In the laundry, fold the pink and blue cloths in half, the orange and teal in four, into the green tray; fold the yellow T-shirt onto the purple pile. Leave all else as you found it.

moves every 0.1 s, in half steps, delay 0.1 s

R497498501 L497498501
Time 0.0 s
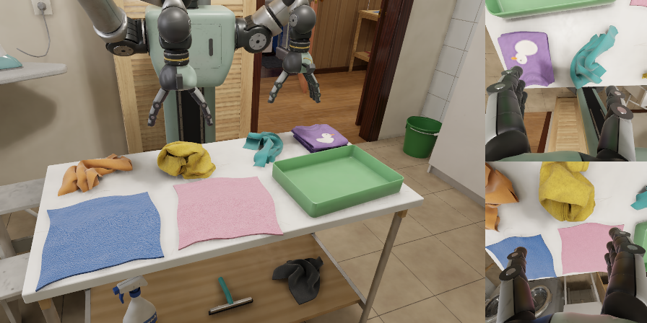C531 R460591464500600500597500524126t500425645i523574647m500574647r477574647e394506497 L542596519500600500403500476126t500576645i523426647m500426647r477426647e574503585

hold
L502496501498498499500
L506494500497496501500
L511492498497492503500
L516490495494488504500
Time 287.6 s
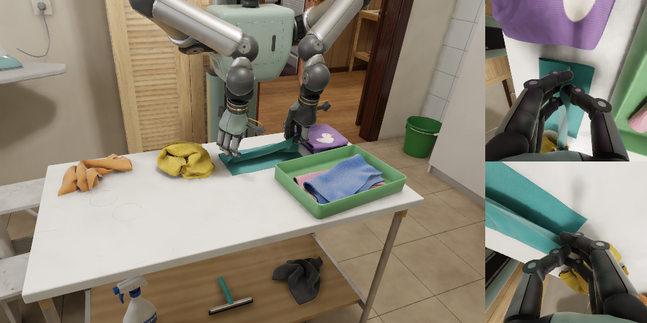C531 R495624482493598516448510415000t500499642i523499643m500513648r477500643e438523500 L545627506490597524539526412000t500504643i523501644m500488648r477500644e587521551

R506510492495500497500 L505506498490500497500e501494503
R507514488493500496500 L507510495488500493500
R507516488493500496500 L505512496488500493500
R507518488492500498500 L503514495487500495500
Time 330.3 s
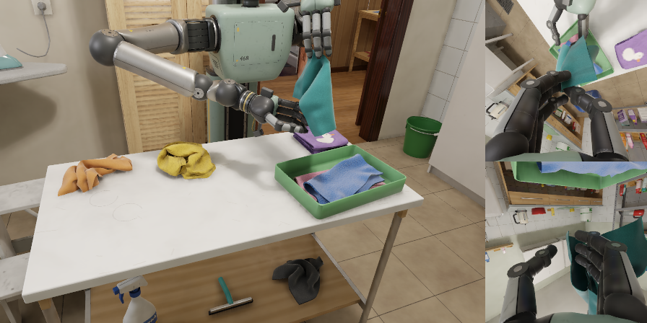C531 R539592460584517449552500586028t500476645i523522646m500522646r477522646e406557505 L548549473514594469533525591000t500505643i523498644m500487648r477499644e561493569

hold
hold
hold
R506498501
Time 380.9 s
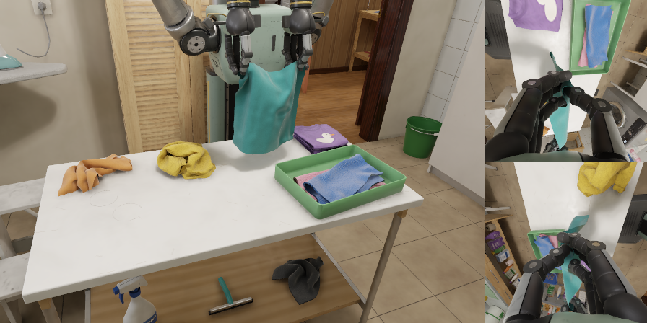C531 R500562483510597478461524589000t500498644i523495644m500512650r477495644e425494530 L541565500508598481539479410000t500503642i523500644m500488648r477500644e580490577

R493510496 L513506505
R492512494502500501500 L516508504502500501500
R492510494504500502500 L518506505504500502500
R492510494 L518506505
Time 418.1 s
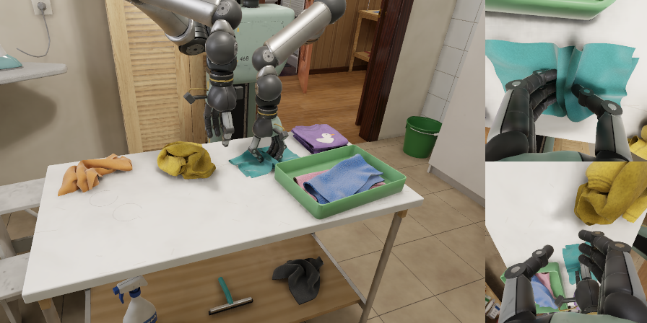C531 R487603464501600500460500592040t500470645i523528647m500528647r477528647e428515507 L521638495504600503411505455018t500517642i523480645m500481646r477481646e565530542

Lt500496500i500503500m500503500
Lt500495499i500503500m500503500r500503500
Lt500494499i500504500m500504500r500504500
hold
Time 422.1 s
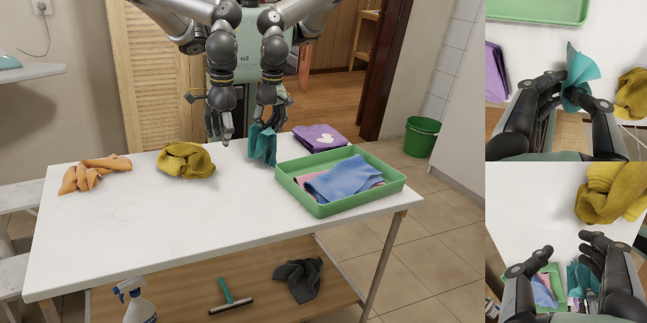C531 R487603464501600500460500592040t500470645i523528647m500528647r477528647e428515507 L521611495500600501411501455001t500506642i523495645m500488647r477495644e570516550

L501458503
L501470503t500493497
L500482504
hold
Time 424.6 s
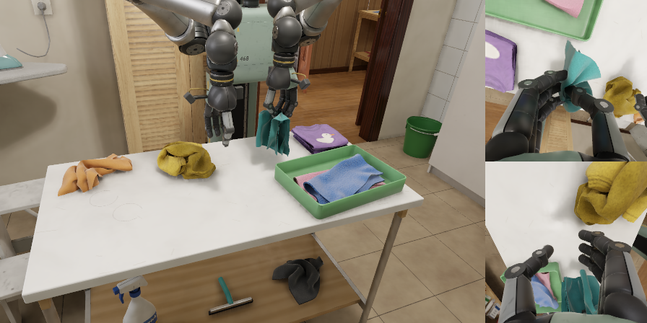C531 R487603464501600500460500592040t500470645i523528647m500528647r477528647e428515507 L528600492498600497420497440000t500506642i523495645m500488647r477496645e575510554

L538484489497474505500
L538486489495476504500t500493497
L536488488496476503500
L537488486496474503500
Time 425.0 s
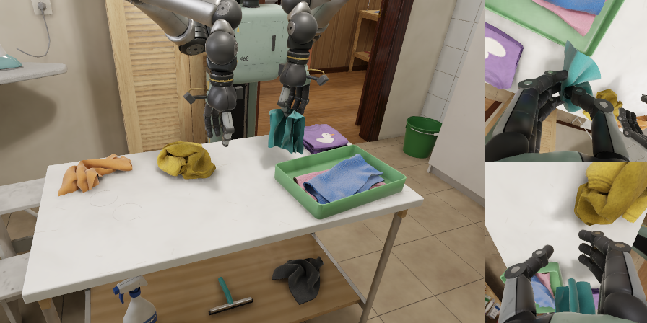C531 R487603464501600500460500592040t500470645i523528647m500528647r477528647e428515507 L536597488496600494433493426000t500505642i523495645m500488647r477496645e582511555

L537490486496474503500t500493497i500501499
L539492487496474503500
L539494487496474503500
L540494485496474503500i500501500m500510496
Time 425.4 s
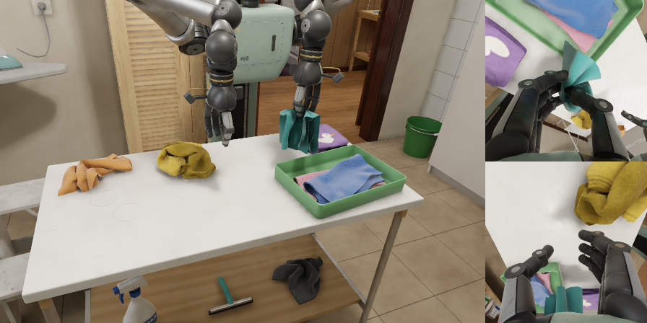C531 R487603464501600500460500592040t500470645i523528647m500528647r477528647e428515507 L544595485495599491450490414000t500505642i523495644m500487647r477496645e587512556

L540496485496476503500
L542498486495476502500
L542498486491474500500
L542498486491476500500
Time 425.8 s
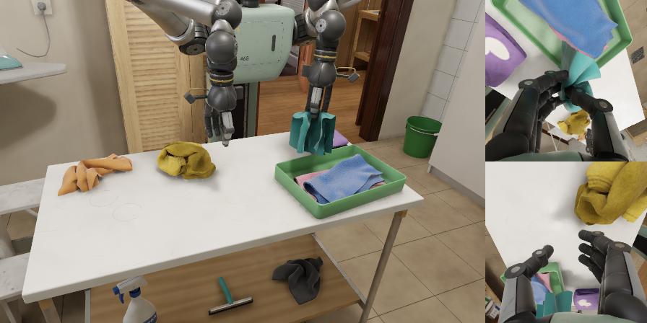C531 R487603464501600500460500592040t500470645i523528647m500528647r477528647e428515507 L553594480496599487467486407000t500505642i523496644m500487647r477496645e592513557

L542498486493476501500
L544500485493474501500
L543500484491476500500
L543498484491476500500
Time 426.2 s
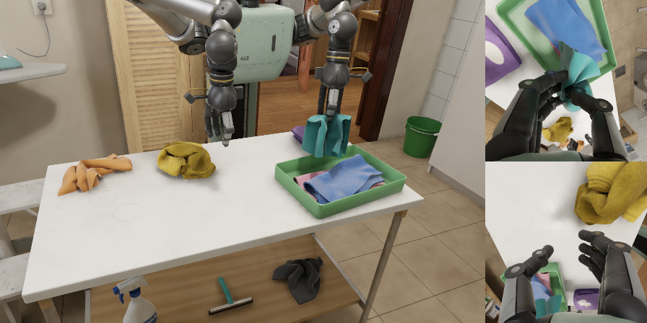C531 R487603464501600500460500592040t500470645i523528647m500528647r477528647e428515507 L561594477498598481483481403000t500505642i523496644m500487647r477496645e597515558

L545498483492474498500
L545498483492474498500
L543498482493476501500
L544500481493476501500
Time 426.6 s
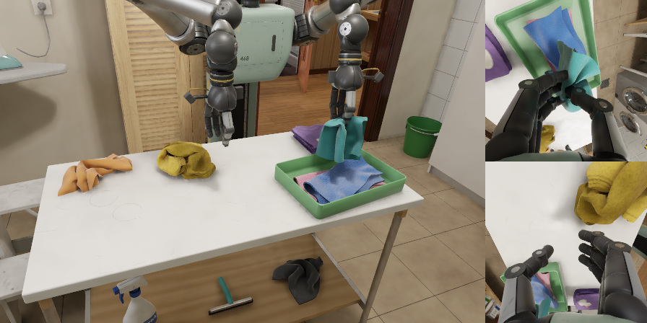C531 R487603464501600500460500592040t500470645i523528647m500528647r477528647e428515507 L572594472504597474504474404000t500505642i523496644m500487647r477496645e600516559

L543500480491474500500
L541500479491474500500
L537498477491476500500
L537502474492480498500
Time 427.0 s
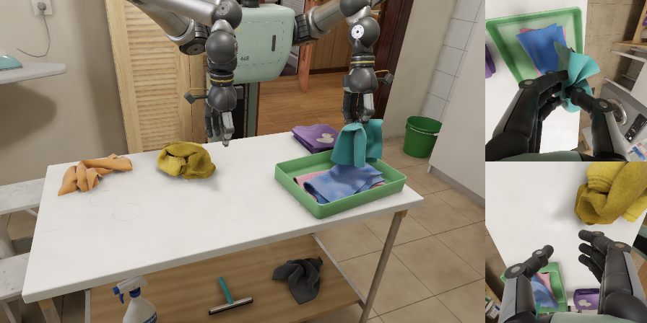C531 R487603464501600500460500592040t500470645i523528647m500528647r477528647e428515507 L581594467508595470522468408000t500505642i523496644m500487647r477496645e601519558

L535508473492486498500
L536518472492488498500
L534524471493488496500
L526524477493492496500e490516485
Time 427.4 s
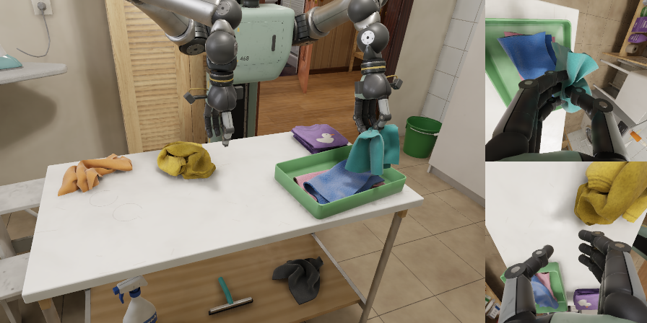C531 R487603464501600500460500592040t500470645i523528647m500528647r477528647e428515507 L589597460514593466533463413000t500505642i523496644m500487647r477496645e601522556

L517516484494496499500
L510506494
L504500500498498499500
hold
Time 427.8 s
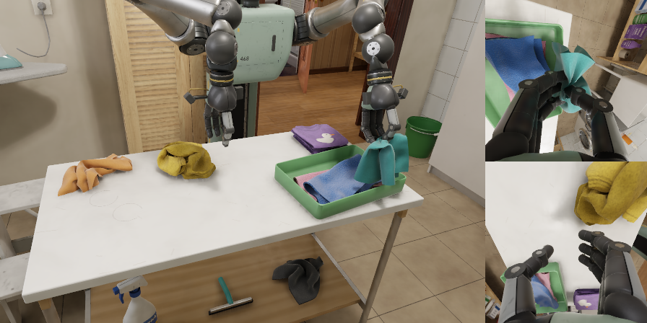C531 R487603464501600500460500592040t500470645i523528647m500528647r477528647e428515507 L593601455516592463536460416000t500505642i523496644m500487647r477496645e600524554

hold
hold
hold
hold
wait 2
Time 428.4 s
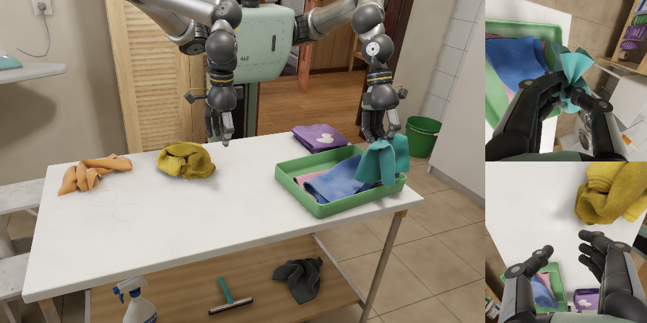C531 R487603464501600500460500592040t500470645i523528647m500528647r477528647e428515507 L593601455517591463537459416000t500505642i523496644m500487647r477496645e600524554

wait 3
L500506504
L499512506
L497520510
L495524513
L495524518502500501500
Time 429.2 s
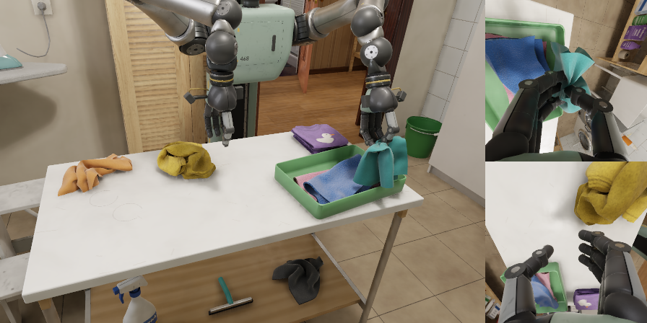C531 R487603464501600500460500592040t500470645i523528647m500528647r477528647e428515507 L593604456517591463537459416000t500505642i523496644m500487647r477496645e601525554

L494522520
L492520523502500501500
L491516525
L490512527502500501500
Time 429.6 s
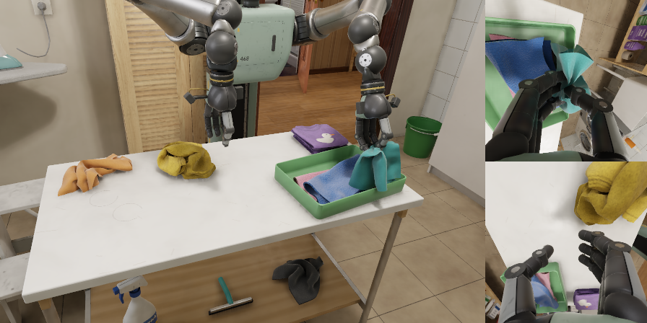C531 R487603464501600500460500592040t500470645i523528647m500528647r477528647e428515507 L592608459516592464537460416000t500505642i523496644m500487647r477496645e604527555

L490512527502500501500
L489510528502500501500
L489508528502500501500r500501499
L489508528502500501500
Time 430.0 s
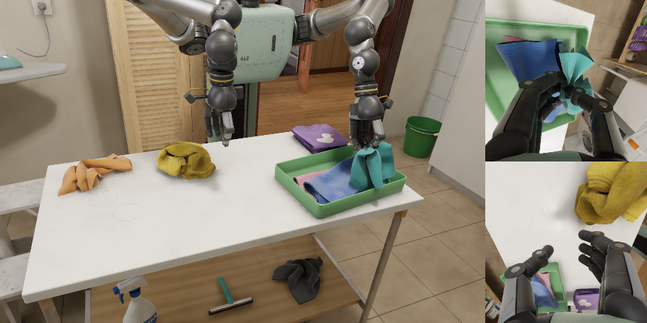C531 R487603464501600500460500592040t500470645i523528647m500528647r477528647e428515507 L589612465516592465537462415000t500505642i523496644m500487647r477496645e607527557

L489510528
L489512528504500502500r500501500
L490512527504500502500
L490514527504500502500
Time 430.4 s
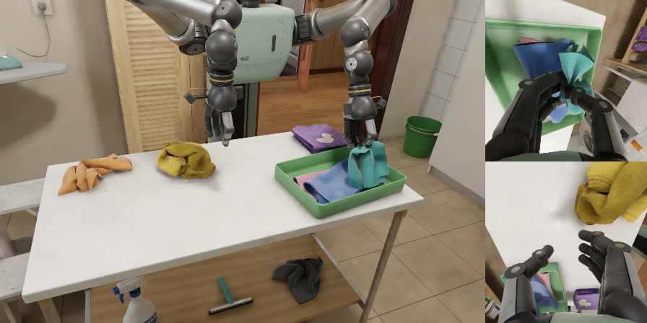C531 R487603464501600500460500592040t500470645i523528647m500528647r477528647e428515507 L586614471515593466537463415000t500505642i523496644m500487647r477496644e609527559

L490516527
L491518525504500502500
L492518523
L493520521
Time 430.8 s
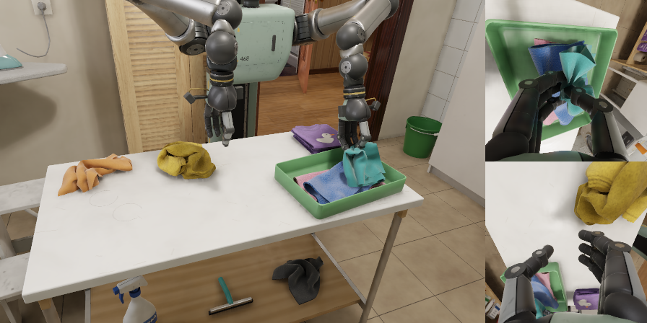C531 R487603464501600500460500592040t500470645i523528647m500528647r477528647e428515507 L584618476514594469538466414000t500505642i523496644m500487647r477497644e611529559

L492520519
L494518515
L496514512
L499508506
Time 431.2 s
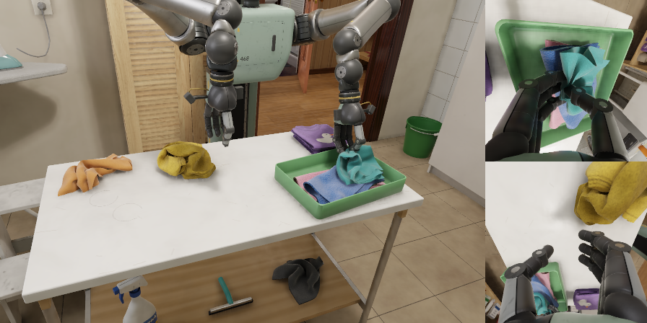C531 R487603464501600500460500592040t500470645i523528647m500528647r477528647e428515507 L583622480514594469538466414000t500505642i523496644m500487647r477497644e613530560

hold
hold
hold
L501496503502500501500
L501496503504500502500
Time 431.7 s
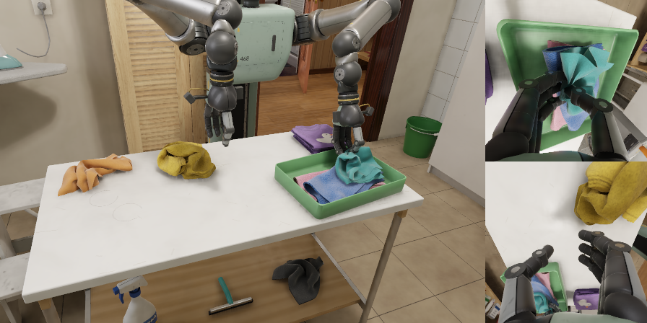C531 R487603464501600500460500592040t500470645i523528647m500528647r477528647e428515507 L582624480514594469538466414000t500505642i523496644m500487647r477497644e613531560

L500498504505500503500t500497498i500499500m500508497r500499500
L499498506505500503500t500503501i500496501m500505498r500495501e489494494
L499498506507500504500t500509502i500492502m500500499r500491502e489498492
L498496504507500504500t500508503i500494502m500501499r500493502
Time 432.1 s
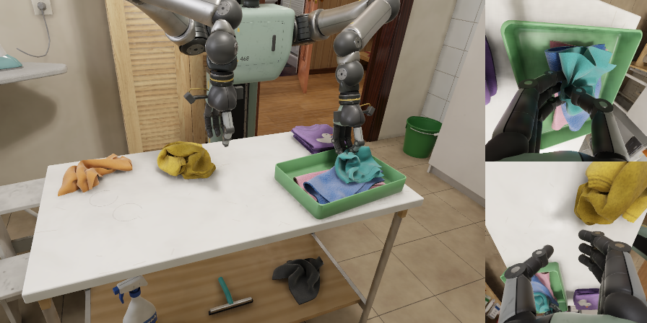C531 R487603464501600500460500592040t500470645i523528647m500528647r477528647e428515507 L582624481512595473538470413000t500506642i523495644m500488647r477495645e612530559

L500498504507500504500t500511502i500493501m500497499r500493501
L499498506508500502500t500505501i500497501m500498500r500497501
L499498506507500504500t500506500i500495500m500495500r500495500
L498498504507500504500t500502500i500498500m500498500r500498500
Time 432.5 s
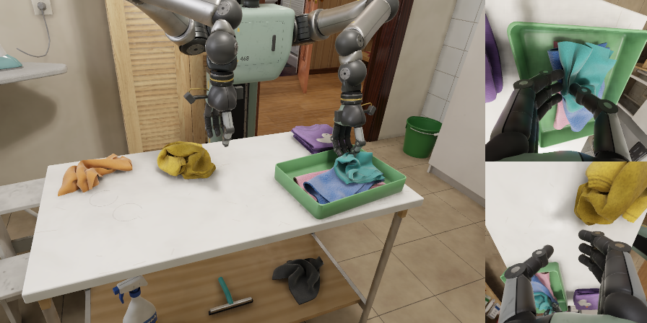C531 R487603464501600500460500592040t500470645i523528647m500528647r477528647e428515507 L582624482510597479539476411011t500515645i523487646m500487646r477487646e611530558

L500496504509500505500t500504500i500495500m500495500r500495500
L500496504509500505500t500502500i500498500m500498500r500498500
L500498504507500504500t500505500i500495500m500495500r500495500
L499498506508500502500t500502500i500498500m500498500r500498500
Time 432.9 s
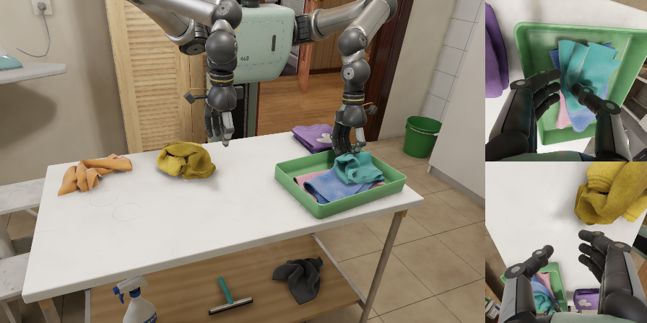C531 R487603464501600500460500592040t500470645i523528647m500528647r477528647e428515507 L582623482507599485540483410018t500519645i523483646m500483646r477483646e609531557

L499498506508500502500t500505500i500495500m500496500r500495500
L497498505507500504500t500502500i500498500m500498500r500498500
L500498504505500503500t500504500i500495500m500496500r500496500
L501498503504500502500t500503500r500497500
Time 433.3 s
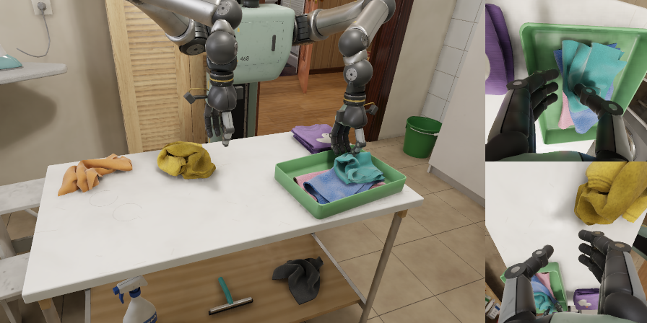C531 R487603464501600500460500592040t500470645i523528647m500528647r477528647e428515507 L581623483505599491540490409026t500523645i523479646m500479646r477479646e607531555

L501498503
Li500499500
hold
hold
L501486503498500499500t500501500m500499500r500499500
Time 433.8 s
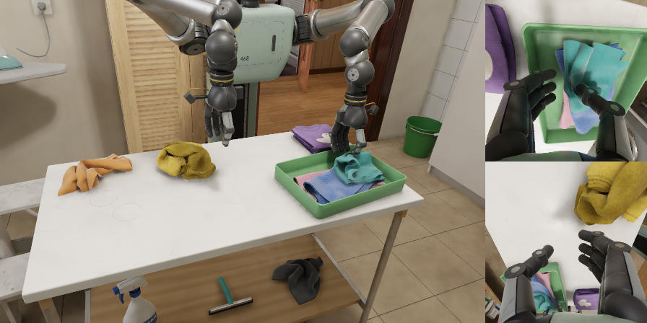C531 R487603464501600500460500592040t500470645i523528647m500528647r477528647e428515507 L581623483504600492540491409031t500525645i523476646m500476646r477476647e607531555

L503474504496500498500t500502500i500499500m500498500r500498500
L504464505494500499500
L506456506492500498500r500499500
L510456507493500496500i500499500
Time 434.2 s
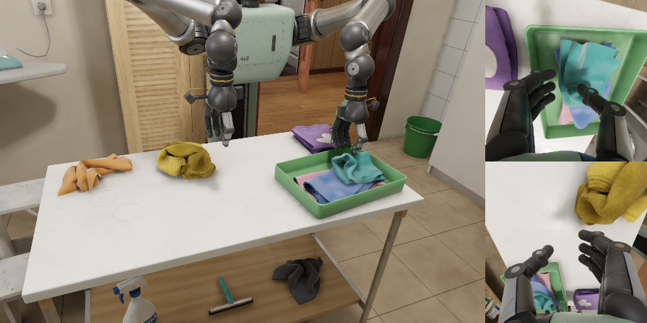C531 R487603464501600500460500592040t500470645i523528647m500528647r477528647e428515507 L581619483505599490540489409034t500527645i523475646m500475646r477475647e608529557

L512456507493500496500
L518458505493500496500
L524460506495500497500
L532462508495500497500
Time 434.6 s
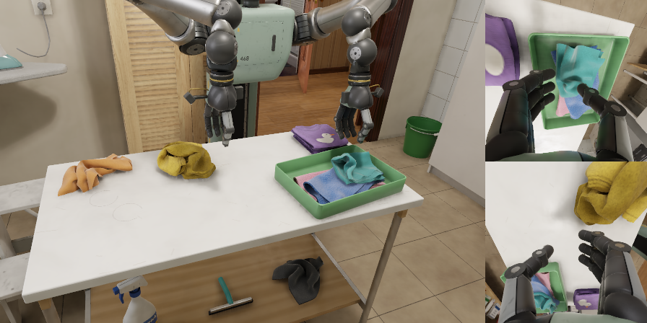C531 R487603464501600500460500592040t500470645i523528647m500528647r477528647e428515507 L584610484507599485540483410035t500527645i523475646m500475646r477475647e610524561

L538464509492500498500
L543466509492500498500e517482527
L543470509495500497500
L538476509495500497500
